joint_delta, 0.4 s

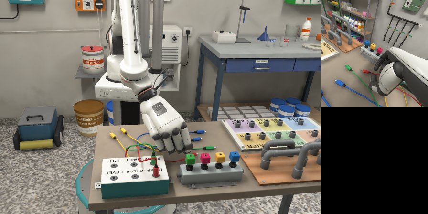R joints -17 26 115 -86 -28 102, 592 305 35, -13 32 -94, 86 50 5, 6, tips 24 47 154, 25 86 157, 9 61 105, -14 57 94, -30 56 85. Torso joints 527. Base. Camera 1348 288 547, -90 -7 -43, -9 100 3

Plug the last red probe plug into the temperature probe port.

R490555463538434425500t501499500i500500500m500500500r500500500l500500500
